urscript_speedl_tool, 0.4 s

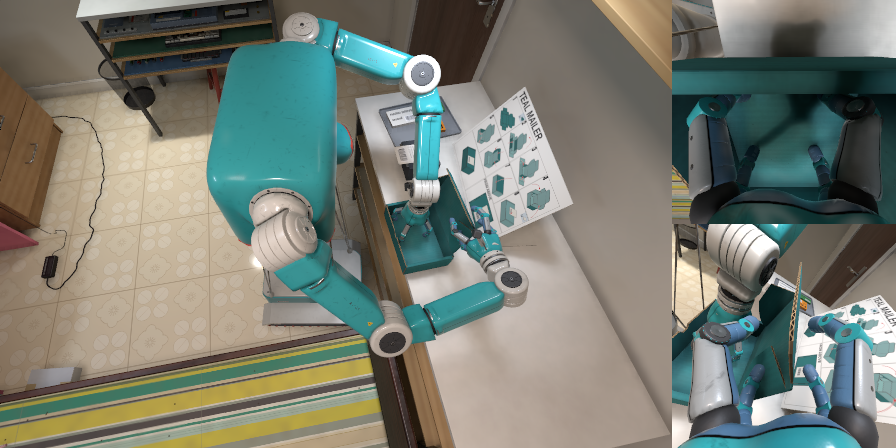R 341 810 420, -18 31 93, 96 25 10, 72, tips 0 -43 123, 42 0 123, 0 42 123, -43 0 123. L 232 999 505, 0 100 -1, 55 1 84, 93, tips 0 53 123, 53 0 123, 0 -53 123, -53 0 123. Base. Camera 1014, -1 89 46, 100 1 0

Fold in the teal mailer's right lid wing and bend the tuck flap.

speedl(in_tool([-0.026, -0.003, 0.016, 0.05, 0.00, -0.65]), a=5) # right
rq_move(105) # right
set_thumb([0.000, 0.000, 0.000]) # right
set_index([0.000, 0.000, 0.000]) # right
set_middle([0.000, 0.000, 0.000]) # right
set_ring([-0.003, 0.000, 0.000]) # right
speedl(in_tool([0.000, 0.000, 0.000, 0.00, 0.00, 0.00]), a=5) # left
rq_move(66) # left
set_thumb([0.000, 0.000, 0.000]) # left
set_index([0.000, 0.000, 0.000]) # left
set_middle([0.000, 0.000, 0.000]) # left
set_ring([0.000, 0.000, 0.000]) # left
set_base([0.000, 0.000, 0.000])
